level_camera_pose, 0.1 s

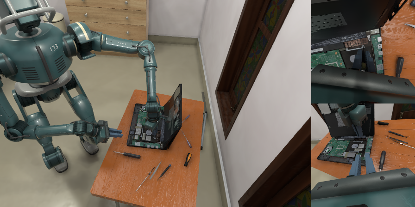R -145 938 689, 85 47 23, 25 1 -97, 14. L 45 995 749, 11 99 -1, -49 4 -87, 9. Base. Camera 1069, 4 71 70, 100 -5 0
R464735422585547523525501403014 L511749437511599499451504413009 B500500500

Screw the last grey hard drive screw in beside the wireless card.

L511749438511599499449505414000
